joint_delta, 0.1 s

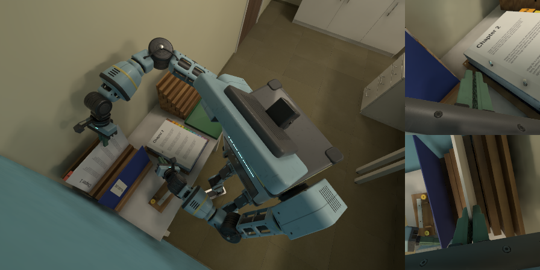R joints -44 130 51 86 114 -61 -9, 569 -341 334, 28 18 -94, 57 -82 1, 4. L joints 43 -5 -62 82 52 -41 110, 371 -259 119, 10 -89 -44, -80 19 -57, 4. Torso joints 498. Base. Camera 400 170 1126, -26 -41 -87, -90 44 6

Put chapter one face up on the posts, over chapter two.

R530499509494515470499496 L500500500500500500500503 B500500500
